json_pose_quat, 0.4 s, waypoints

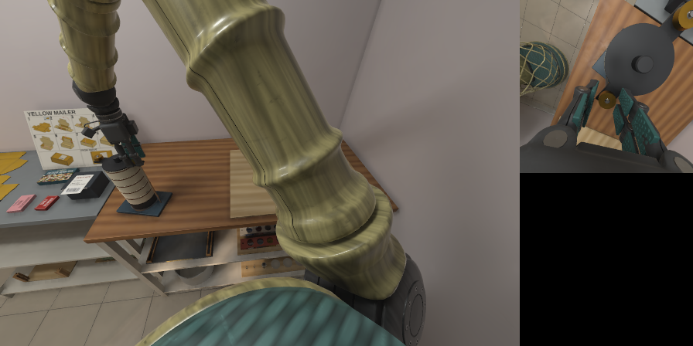R 784 -99 270, 0 0 -100, 89 -45 0, 37. Base. Head -44 43. Camera 110 -56 678, 53 -51 -68, -69 -72 0
{"arm": {"position": [0.784, -0.099, 0.270], "rotation": [0.000, 0.851, 0.526, 0.001], "gripper": 0.037}, "base": [0.000, 0.000, 0.000], "head": [-0.766, 0.751]}

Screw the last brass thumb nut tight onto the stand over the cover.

{"arm": {"position": [0.785, -0.100, 0.268], "rotation": [0.000, 0.540, 0.842, 0.001]}}
